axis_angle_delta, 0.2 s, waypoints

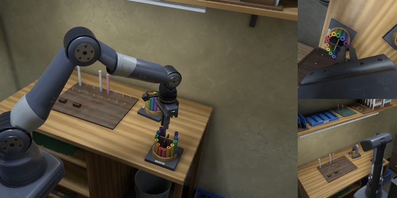R 436 -399 138, 0 0 -100, 73 68 0, 14. Base. Camera -399 -630 831, 78 29 -55, 38 -93 5

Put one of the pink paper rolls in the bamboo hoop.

position: 0.0 0.0 -0.1; rotation: 0.67 0.74 0.00 0.1; gripper: 2.7
base: 0.0 0.0 0.0
